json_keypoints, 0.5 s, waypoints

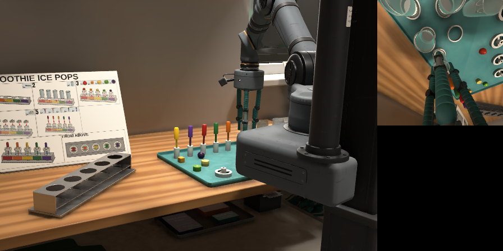R 545 -308 78, 0 1 -100, -100 -6 0, 38. Base. Camera -497 865 445, 73 -64 -23, -65 -76 2
{"arm": {"points": [545.8, -308.9, 198.0, 574.5, -306.0, 78.0, 516.2, -309.7, 78.1]}, "base": [0.0, 0.0, 0.000]}

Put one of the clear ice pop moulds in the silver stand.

{"arm": {"points": [545.4, -288.9, 289.6, 571.7, -286.1, 169.5, 518.3, -289.6, 169.6]}, "base": [0.1, 0.3, 0.000]}
